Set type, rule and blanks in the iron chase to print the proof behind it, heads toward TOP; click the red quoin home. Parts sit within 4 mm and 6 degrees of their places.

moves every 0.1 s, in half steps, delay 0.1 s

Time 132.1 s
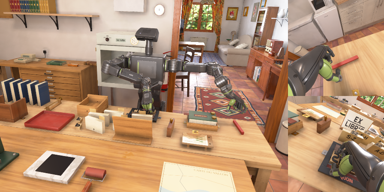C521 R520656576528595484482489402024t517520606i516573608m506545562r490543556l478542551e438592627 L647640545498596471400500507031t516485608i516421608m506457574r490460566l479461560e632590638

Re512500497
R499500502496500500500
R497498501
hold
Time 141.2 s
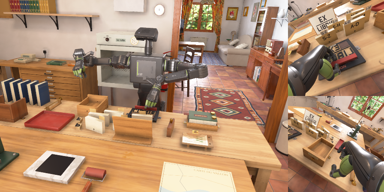C521 R395615621527595483493484402030t516516607i516578608m506543575r490540566l479539559e381602723 L508652586469595500519506598004t517468607i519441609m506455563r490457556l478458551e603589611

L496508503484500497500
L496508505487500498500
L496506503489500504500
L502506501489500510500
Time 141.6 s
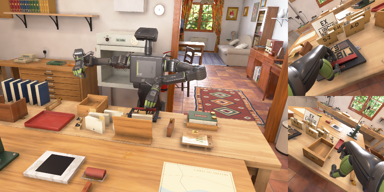C521 R395615621527595483493484402030t516516607i516578608m506543575r490540566l479539559e381602723 L506654586470595490519516597004t517468607i519441609m506455563r490457556l478458551e600592609

L507508503489502515500
L507504503492502512500
Lt501496498
hold
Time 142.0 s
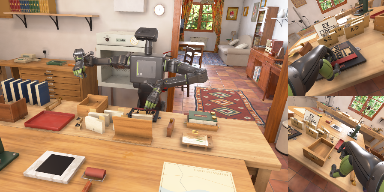C521 R395614621527595483493484402030t516516607i516578608m506543575r490540566l479539559e381602723 L507656586463591484518524595004t517468607i519441609m506455563r490457556l478458551e604597611

hold
L502496501t500497498i501506496
Lt500499499i500502499
L504496502t500501500i500499500
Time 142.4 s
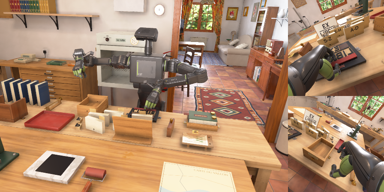C521 R395615621527595483493484402030t516516607i516578608m506543575r490540566l479539559e381602723 L506655586463591484518524595005t518468607i519442609m506455563r490457556l478458551e604597611

L502494501t500504500i500496500e496488498
L501484503499498497500t500506500i500493500m500500501
L499476506498498495500i499491500m500501505r500502503l500501501
L498472508495498487500i499494499m500501506r500502507l501502505
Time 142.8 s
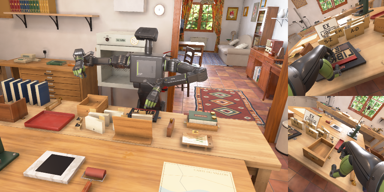C521 R395615621527595483493484402030t516516607i516578608m506543575r490540566l479539559e381602724 L506653587464592483518524595012t518472607i519436609m506455563r490457556l478458551e603595611

L498470508494498480500m500500506r500501505l500501504
L499472506495498482500i499500499m500500506r500500503l501501506
L499476506497498488500m500501505r500500502
L502486505497500492500m500501504l501501504
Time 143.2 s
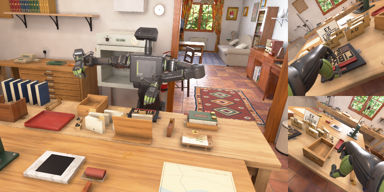C521 R395615621527595483493484402030t516516607i516578608m506543575r490540566l479539559e381602724 L506648588476595479519526595015t518474607i517432608m506456571r490459562l478460556e597589608

L504494502499500497500t499500499r500500502l500500502
Lr500500502
Lr500500502
hold
Lt513493503i499491505m499500506r500500502
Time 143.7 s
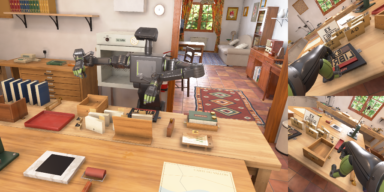C521 R395615621527595483493484402030t516516607i516578608m506543575r490540566l479539559e381602724 L506647588478595479520526595014t517474606i517432608m506457574r490459565l478461559e596588608

Lt536476500i500470510m498490531r500502515l500501506
Lt547458490i502444502m497447551r497478547l497492530
Lt537445475i506438486m498403530r493427549l487458544
Lt509444467i508456480m500401496r493398516l481426526
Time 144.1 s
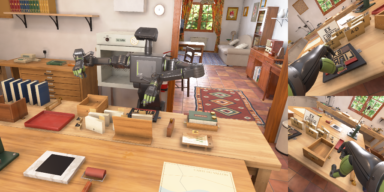C521 R395615621527595483493484402030t516516607i516578608m506543575r490540566l479539559e381602724 L506647588478595479520526595015t551454608i516402618m504446607r490461585l480462569e596588608

Lt491459473i508482489r495418487l483427498
Lt493481484i505496497m501488491r500470486l493460487
Lt493497500i499511510m500508506r500496497l500489492
Lt496514510i492538524m499544520r501526515l501503502
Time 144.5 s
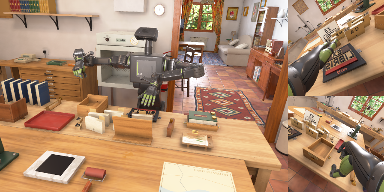C521 R395615621527595483493484402030t516516607i516578608m506543575r490540566l479539559e381602724 L506647588478595479520526595028t561398573i526360601m504350606r483361603l460384592e596588608

Lt488528515i490569526m500586500r503568510l505534513
Lt477540510i495580513m502591465r507592476l514569497
Lt468543497i499552503m503559453r506569450l516570468
Lt475531494i501524497m502519467r504530455l507544459
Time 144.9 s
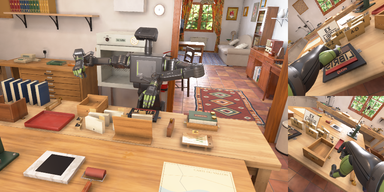C521 R395615621527595483493484402030t516516607i516578608m506543575r490540566l479539559e381602724 L506647588478595479520526595000t548423588i516424629m504437612r486431615l470418604e596588608

Lt485518495l504512472
Li500503499m500501494r500501493l504500492
L502500501t498502499m500500495r500500496l502499496
L505508498t498502498i501505499m500500496r500499497l501499496
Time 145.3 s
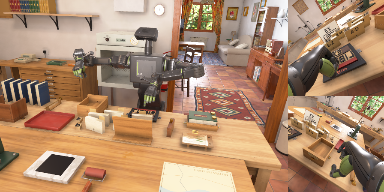C521 R395615621527595483493484402030t516516607i516578608m506543575r490540566l479539559e381602724 L506647588478595479520526595000t523454582i517448626m506456578r490460569l477462563e596588608

L509516495
L508520497e504506500
L505518498i500501500
L503514499
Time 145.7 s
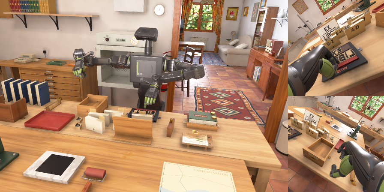C521 R395615621527595483493484402030t516516607i516578608m506543575r490540566l479539559e381602724 L507650587478595479520526595000t521455580i518452625m506456574r490460566l477461560e597589608

L502514501
L504514502
L504514502
L504518502
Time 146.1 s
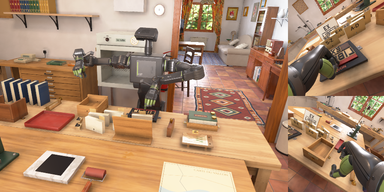C521 R395614621527595483493484402030t516516607i516578608m506543575r490540566l479539559e381602723 L507653587478595478520526594000t521456580i517452624m506456574r490460566l477461559e596591608

L504524502
hold
hold
hold
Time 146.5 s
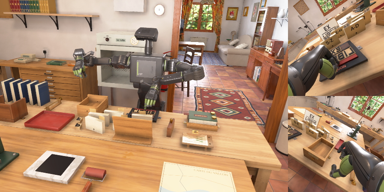C521 R395614622527595483493484402030t516516607i516578608m506543575r490540566l479539559e381602723 L507653587477595477520528594000t521456580i517453624m506456574r490460566l477461559e596592608

L504504502
L504484502
L505468498e502474505
L512456499e511468510
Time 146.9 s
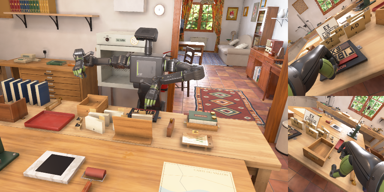C521 R395615621527595483493484402030t516516607i516578608m506543575r490540566l479539559e381603723 L507652587478595479520526595000t521456580i517452625m506456574r490460566l477461559e597591608

L532446498501500503500e543466525
L554438493502500505500
L578434484514500507500
L591434481529500509500
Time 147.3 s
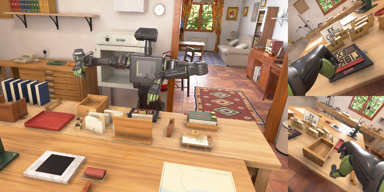C521 R395615621527595483493484402030t516516607i516578608m506543575r490540566l479539559e381603723 L514641585476595479519525595000t521456580i517452625m506456574r490460566l477461559e606584614

L588442482533502509500
L575456487531504506500
L556476489522504504500e534500541
L538496494514504502500e521504526
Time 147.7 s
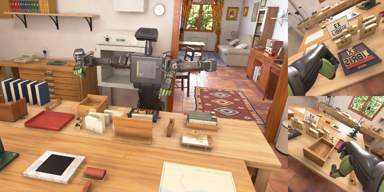C521 R395614621527595483493484402030t516516607i516578608m506543575r490540566l479539559e381603723 L532628582471596501519505598000t521456580i517452625m506456574r490460566l477461559e625582630

L521502497509502500500e510502511
hold
hold
hold
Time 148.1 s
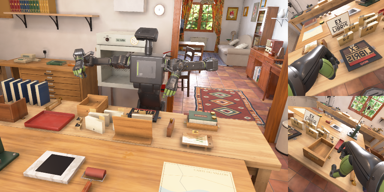C521 R395614621527595483493484402030t516516607i516578608m506543575r490540566l479539559e381602723 L538628581470595508521498598000t521456580i517452625m506456574r490460566l477461559e628583634

hold
hold
L501500503
hold
L502500501
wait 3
Lt500500508i499491502
Lt498509529i497472504
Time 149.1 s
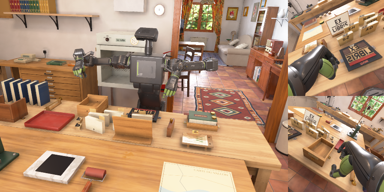C521 R395614621527595483493484402030t516516607i516578608m506543575r490540566l479539559e381602723 L537628581470595508521498598000t521456580i517452625m506456574r490460566l477461559e628583634

Lt495533543i497456502l501500500
Lt495551535i499450498
Lt496546516i500463495
Lt498529500
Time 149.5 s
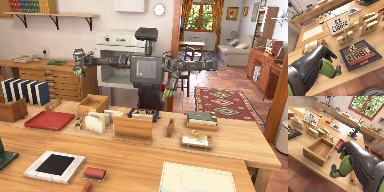C521 R395614621527595483493484402030t516516607i516578608m506543575r490540566l479539559e381602723 L537628581470595508520498598032t517483623i515415628m506456574r490460566l478461559e628583634

hold
hold
hold
Lt500501500
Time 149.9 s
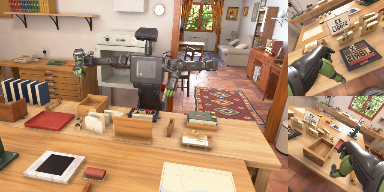C521 R395614621527595483493484402030t516516607i516578608m506543575r490540566l479539559e381602723 L537628581470595508520498598071t515512623i515395624m506456574r490460566l478461559e628583634

hold
hold
hold
hold
hold
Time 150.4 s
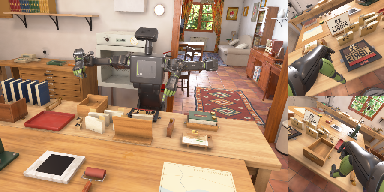C521 R395614621527595483493484402030t516516607i516578608m506543575r490540566l479539559e381602723 L537628581470595508520498598071t515512623i515395624m506456574r490460566l478461559e628583634

hold
hold
hold
hold
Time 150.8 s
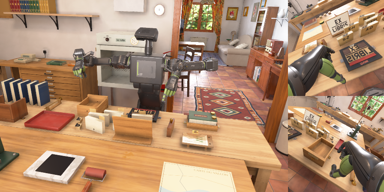C521 R395614621527595483493484402030t516516607i516578608m506543575r490540566l479539559e381602723 L537628581470595508520498598071t515512623i515395624m506456574r490460566l478461559e628583634

hold
hold
hold
hold
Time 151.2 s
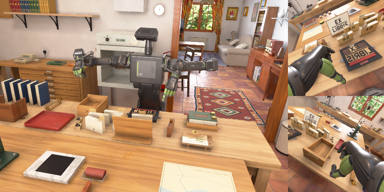C521 R395614621527595483493484402030t516516607i516578608m506543575r490540566l479539559e381602723 L537628581470595508520498598071t515512623i515395624m506456574r490460566l478461559e628583634

done
